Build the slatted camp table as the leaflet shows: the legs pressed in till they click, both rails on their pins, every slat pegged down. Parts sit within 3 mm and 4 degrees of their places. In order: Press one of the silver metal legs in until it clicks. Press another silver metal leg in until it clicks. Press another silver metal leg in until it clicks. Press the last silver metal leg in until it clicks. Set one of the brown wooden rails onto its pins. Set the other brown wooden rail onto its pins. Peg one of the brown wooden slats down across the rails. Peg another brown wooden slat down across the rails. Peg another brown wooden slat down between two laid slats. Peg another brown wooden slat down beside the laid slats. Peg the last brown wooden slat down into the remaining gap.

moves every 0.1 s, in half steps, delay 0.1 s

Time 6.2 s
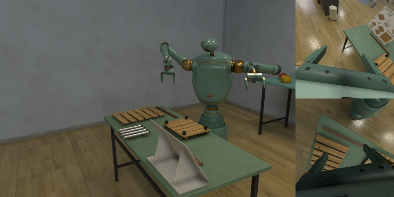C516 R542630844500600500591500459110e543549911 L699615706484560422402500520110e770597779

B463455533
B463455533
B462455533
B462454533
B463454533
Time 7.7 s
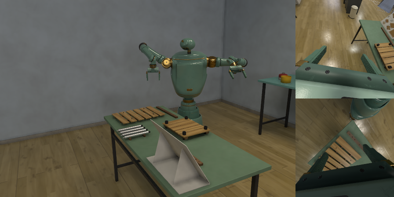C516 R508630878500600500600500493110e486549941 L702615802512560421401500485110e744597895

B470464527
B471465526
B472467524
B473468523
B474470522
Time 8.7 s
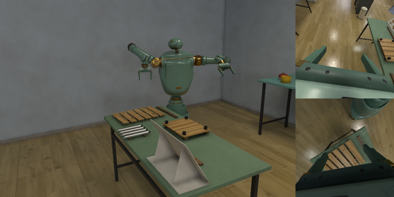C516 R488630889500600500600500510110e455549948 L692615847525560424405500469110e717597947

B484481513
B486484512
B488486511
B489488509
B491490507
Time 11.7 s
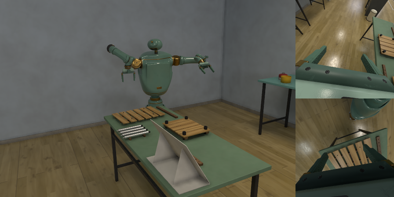C516 R444630878500600500595500531110e400549930 L653616880540560431414500449110e657597984

B492453521
B492450521
B491449522
B491448523
B491447524
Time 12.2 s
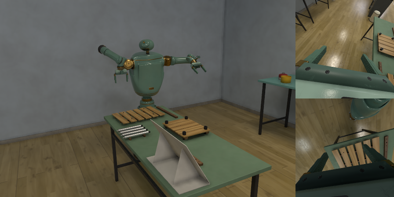C516 R426630869500600500593500538110e379549917 L634615887546560435418500443110e630597990

B491445524
B491444525
B491443525
B491442525
B490442526
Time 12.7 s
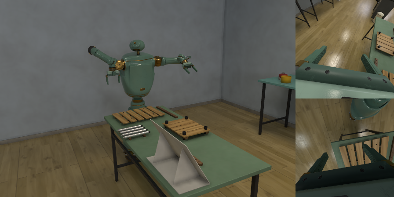C516 R408630856500600500589500546110e356549900 L613615893551560439423500436110e600597996

B490441526
B490440526
B490440526
B490441527
B491440527
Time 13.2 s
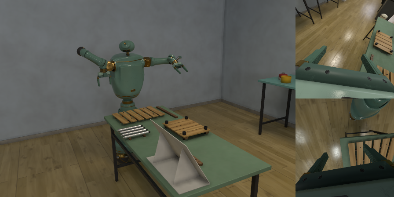C516 R389630841500600500584500554110e334549881 L589615897557560444430500429110e567597998

B491440527
B490439527
B490439527
B490439526
B490440526
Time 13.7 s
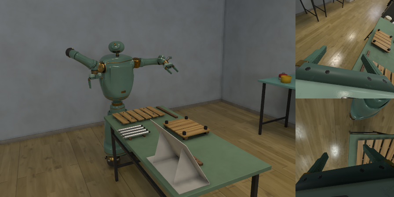C516 R371630824500600500578500562110e312549858 L565615899562560450437500422110e534597998

B490440527
B490440527
B490441526
B491442525
B491443525
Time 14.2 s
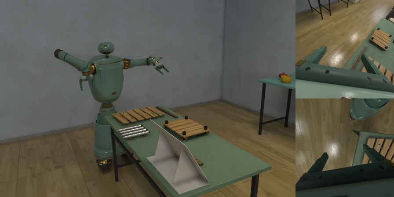C516 R355630806500600500572500569110e294549833 L542615899566560456445500417110e500597994

B491444525
B491445525
B491446524
B491447523
B491448523
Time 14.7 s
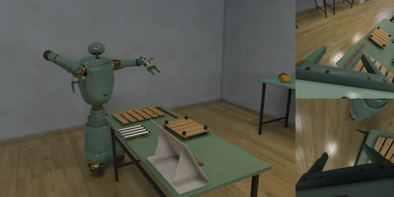C516 R342630787500600500566500575110e279549809 L520615897570560462452500412110e470597988

B492450522
B492451521
B492453521
B492455520
B492456520
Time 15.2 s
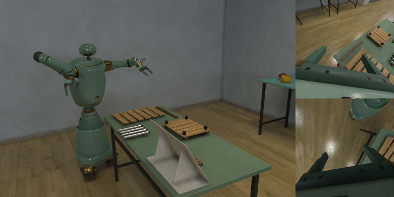C516 R332630770500600500559500580110e267549786 L500615893573560468460500409110e443597980

B493458519
B493459518
B493461517
B494464516
B494465515
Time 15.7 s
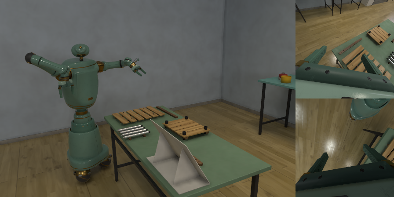C516 R325630755500600500554500584110e258549767 L485615889575560473466500406110e421597971

B494468514
B495470513
B495472512
B496474511
B496477511
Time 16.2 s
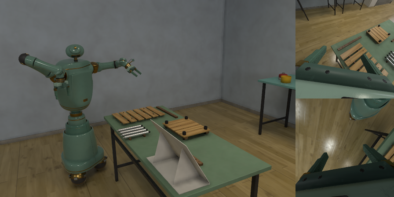C516 R320630743500600500550500587110e253549751 L473615885576560476470500405110e405597964

B496479510
B496482508
B497484507
B498487506
B498489505
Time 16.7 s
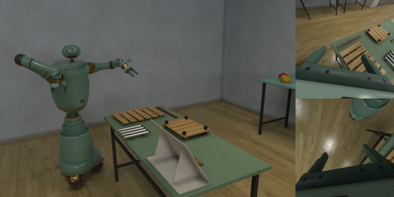C516 R317630736500600500547500588110e249549741 L466615882577560479473500404110e395597959

B498491504
B499493503
hold
hold
hold
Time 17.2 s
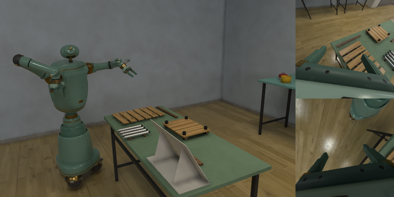C516 R316630733500600500546500589110e248549737 L463615881577560480474500403110e391597957

hold
hold
hold
hold
hold
B501497503
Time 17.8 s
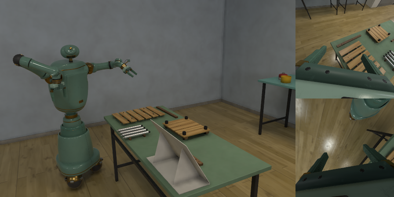C516 R317630734500600500546500589110e248549737 L464615881577560479474500403110e391597957

B503492509
B507484517
B510476525
B513468534
B516462541
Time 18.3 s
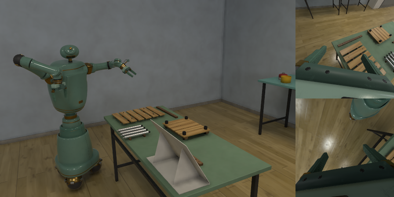C516 R321630728500600499542500591110e253549729 L462616883578560483479500402110e386597954

B520456549
B523450555
B525444561
B527440565
B529437569
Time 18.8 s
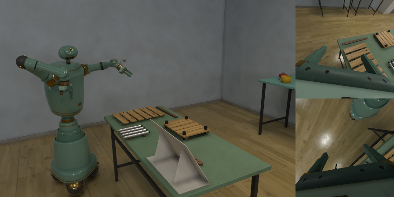C516 R343630709500600500525500597110e276549697 L453616886580560497497500400110e366597943

B530436571
B532433574
B532433573
B531434573
B531434572
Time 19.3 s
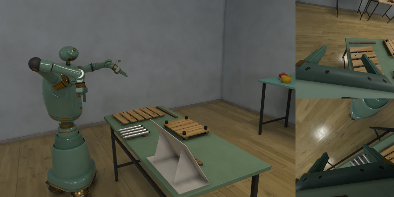C516 R379630688500600500500500600110e317549660 L440615887578560518522500402110e341597920

B529437569
B528440566
B526443562
B523448556
B520454550
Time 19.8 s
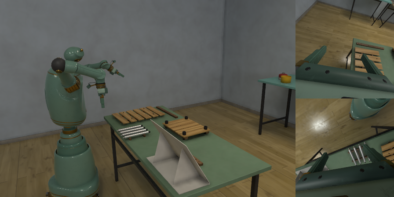C516 R417630678500600500475500597110e364549635 L428615886571560536545500411110e324597894

B518460543
B515466536
B511474528
B507482520
B504490511
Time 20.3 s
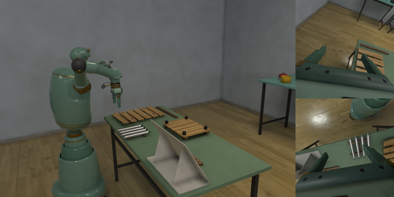C516 R442631676500600500461500592110e395549626 L421615883565560546558500419110e317597876

hold
hold
hold
hold
hold
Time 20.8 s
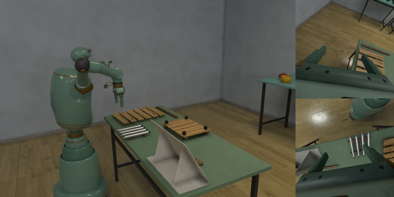C516 R444630677500600500459500591110e399549625 L420615883564560548560500420110e316597874

R503514505505510501460
R509530511510520506460
R514536512514528508460
R515532510517532509469
R511526507520532509500
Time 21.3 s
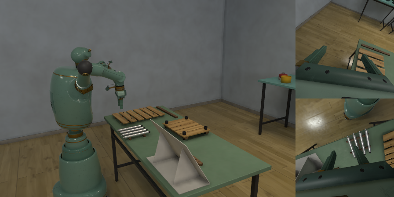C516 R447636678497600508474492596042e403554624 L420615883564560547560500420110e316597874

R510522508520534509500
R510518506517534509500
R510516506515534510500
R510514506515534510500
R509514504515534510500
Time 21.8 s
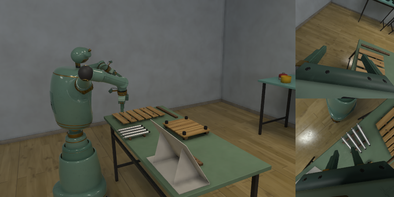C516 R449642680493597525505475597038e404561620 L420615883564560547560500420110e316597874

R509512504516534511500
R509510504514534512500
R509508504513534511500
R508510505513534511500
R508508505513534511500
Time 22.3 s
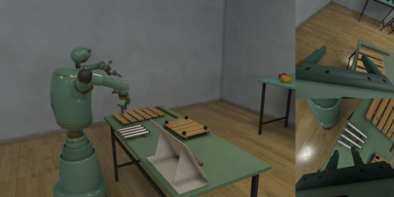C516 R452645681494592539537465586038e403565618 L420615883564560547560500420110e316597874

R509508507513536511500
R510508506513536511500
R510508506512534512500
R508508505512534512500
R509508507512536512500
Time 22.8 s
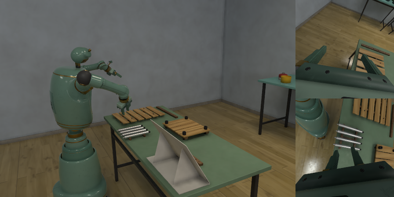C516 R454648682499586551565462565038e402567617 L420615883564560548560500420110e316597874

R509508507512536512500
R509508507512536512500
R507508508512536512500
R507508508510536513500
R509510507509536511500
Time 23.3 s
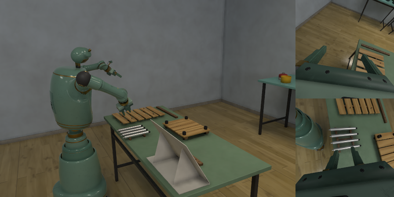C516 R456650684508580559586465536038e401568616 L420615883564560548560500420110e316597874

R510510508509536511500
R508510509509536511500
R506512510509536511500
R508512509509536511500
R508514509509536511500
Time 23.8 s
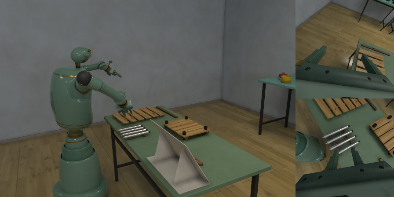C516 R459653687519577561596473503038e402568616 L420615883564560548560500420110e316597874

R508514509508538509500
R508516509508538509500
R507518512506536510500
R507520512506538510500
R507520512505538509500
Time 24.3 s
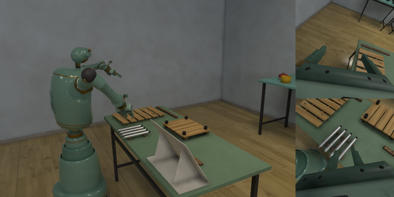C516 R461658689532575557594483470038e409564620 L420615883564560548560500420110e316597874

R507522512507538508500
R508526514507538508500
R508528514506538506500
R508532514504538507500
R506536515504538507500e543548509
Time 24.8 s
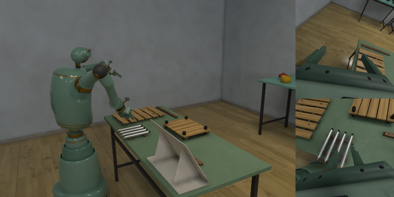C516 R463664693546575548579492439038e424561630 L420615883564560548560500420110e316597874

R507542516506538506500e538566498
R507548516505536504500
R509554515505534504500
R510558513504534502500e528598497
R511560507503530501500e538574521 Le500500500
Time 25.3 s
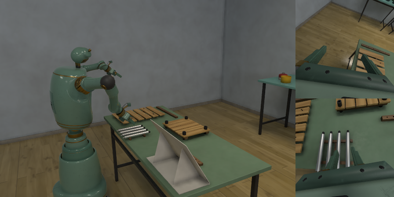C516 R466677697556576535555498416038e434578631 L420615883564560548560500420110e316597874

R510560506503522501500e544556539
R509548507503514501500e539534538
R502526503e522518524
R498508501500502500500e512500512
hold
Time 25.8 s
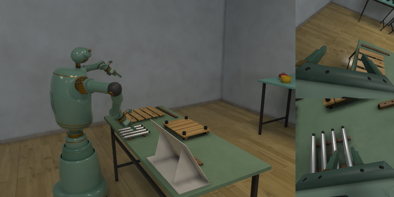C516 R467689698560575527541500409038e443591638 L420615883564560548560500420110e316597874

hold
hold
R510514501
R517530501500502500500e537498550
R520540502e568482611
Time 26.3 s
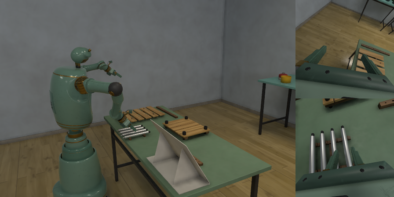C516 R469691699560575527541500409038e444592639 L420615883564560548560500420110e316597874

R519534500497502499500e580464666
R514518501e558470661
Re527484596
hold
R500500496500500500500
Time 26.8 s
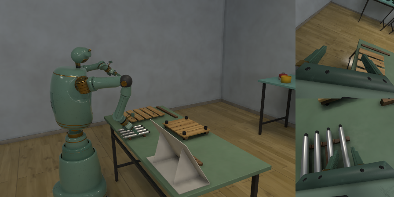C516 R472696700560575526541499409038e458586670 L420616884564560547560500420110e316597874

hold
hold
hold
R503494498499502498500
R514486492499504494500
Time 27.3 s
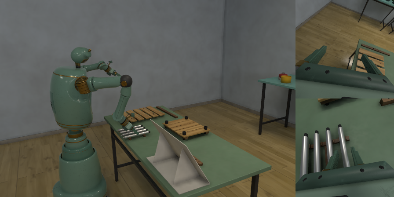C516 R472696699560575526541499409038e458586670 L420615884564560548560500420110e316597874

R526476482497506490500e492486475
R536466471494508485500e486484457
R545456462490512483500e479480441
R551446453489514481500e469478425
R553436445488518479500e461482419
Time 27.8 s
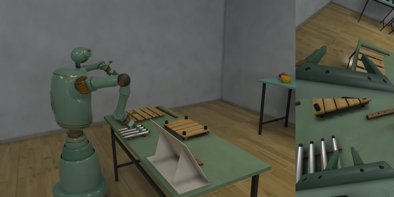C516 R481688692570569517533490406038e456583662 L420615883564560547560500420110e316597874

R549434438486520480500e451486410 Le498498501
R544432434485522483500e441494405
R535436433486524488500e432508401
R524440439486524492500e426524402
R513452448490522499500e421546410 Le500506500
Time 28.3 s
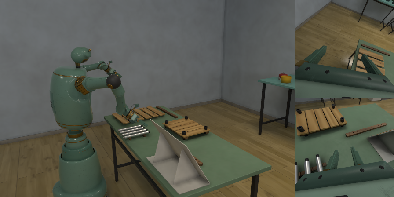C516 R492671676580560494512474404038e442579639 L420615883564560547560500420110e316597874

R504460460496518505500e418562421
R496470477499512510500e422580432
R491476493503506512500e425594449
R489486504505502513500e434606467
R490492515508498514500e442616485
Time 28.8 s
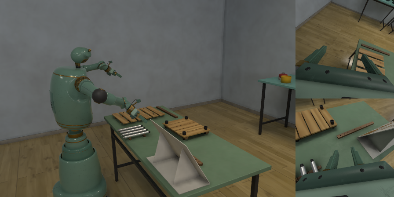C516 R492663669573566484503473404038e422597619 L420616883564560547560500420110e316597874

R489494532513492513500e454618504
R487496545515486514500e463616520
R490494557514482512500e476612533
R492490565515476510500e486600543
R493486570516474507500e494588548
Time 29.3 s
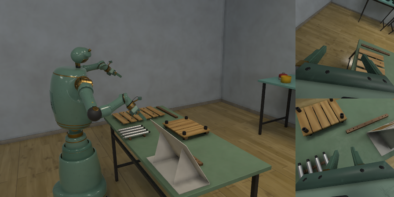C516 R489662680565576499516486402038e411626621 L420615883564560548560500420110e316597874

R493482567515474502500e497574550
R496480563514476501500e501562548
R496482556512478500500e503550545
R496484544509482499500e504538537
R497486530506486499500e502526527
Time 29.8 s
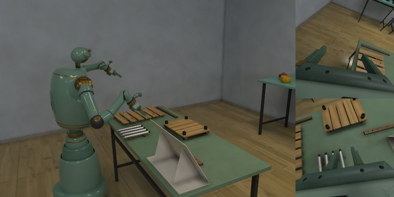C516 R488658696560577522537498407038e411645634 L420615883564560548560500420110e316597874

R498492515503492498500
R499496505
hold
hold
R496504500
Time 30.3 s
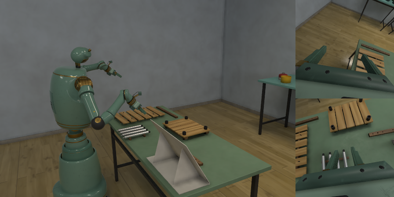C516 R487656699560576527541500409038e411648637 L420615883564560548560500420110e316597874

R483528499
R467554499
R451574499e416540508
R441586498502502499500e398540512
R440592496e393532512
